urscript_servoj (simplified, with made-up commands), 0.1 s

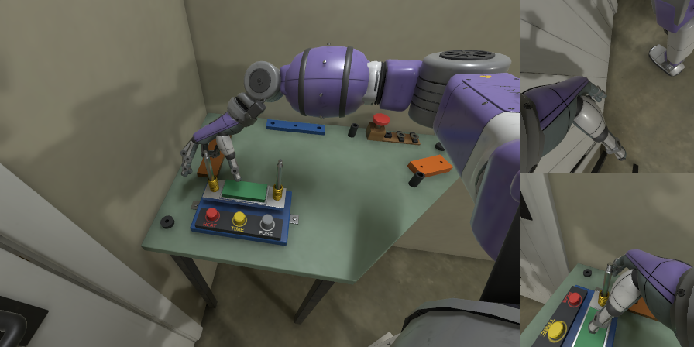R joints 93 59 -81 95 112 -49 -16, 489 -158 902, -30 31 -90, 71 70 0, 96, tips 15 -12 123, 23 106 124, 6 103 125, -10 40 66. L joints 2 14 -7 38 -1 -15 10, -34 331 403, -62 17 -76, -78 -7 62, 96, tips 15 12 123, 21 -106 124, 4 -106 125, -13 -107 122. Torso joints 429. Base. Head -36 50. Camera 149 -45 1307, 52 -38 -77, -59 -81 0
right: servoj([1.6298, 1.0298, -1.4137, 1.6596, 1.9561, -0.8564, -0.2722])
right: rq_move(0)
right: set_thumb([0.015, -0.012, 0.123])
right: set_index([0.023, 0.106, 0.124])
right: set_middle([0.006, 0.103, 0.125])
right: set_ring([-0.010, 0.040, 0.066])
left: servoj([0.0291, 0.2404, -0.1156, 0.6642, -0.0181, -0.2674, 0.1680])
left: rq_move(0)
left: set_thumb([0.015, 0.012, 0.123])
left: set_index([0.021, -0.106, 0.124])
left: set_middle([0.004, -0.106, 0.125])
left: set_ring([-0.013, -0.107, 0.122])
set_torso([0.429])
set_base([0.000, 0.000, 0.0000])
set_head([-0.6282, 0.8722])

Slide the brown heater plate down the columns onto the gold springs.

right: set_index([0.023, 0.106, 0.125])
right: set_middle([0.007, 0.106, 0.125])
set_base([0.000, 0.000, -0.0001])
set_head([-0.6263, 0.8722])
